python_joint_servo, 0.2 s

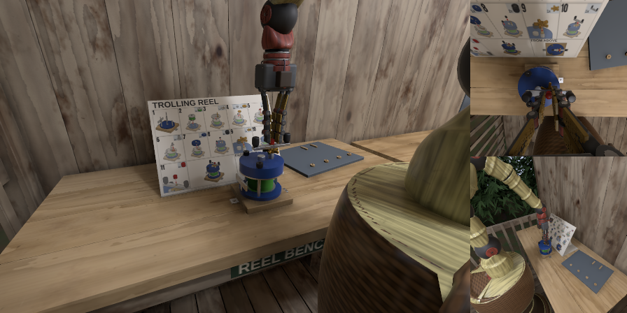R joints 0 -7 35 116 1 37 -169, 426 4 187, 0 1 -100, -20 -98 -1, 14. Torso joints 280. Camera 9 408 361, 77 -52 -38, -56 -83 -1
arm.servo_j([0.000, -0.126, 0.605, 2.019, 0.020, 0.641, -2.952])
arm.gripper.move(0.014)
torso.move(0.280)

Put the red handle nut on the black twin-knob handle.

arm.servo_j([0.000, -0.122, 0.609, 2.018, 0.020, 0.633, -2.951])
arm.gripper.move(0.007)
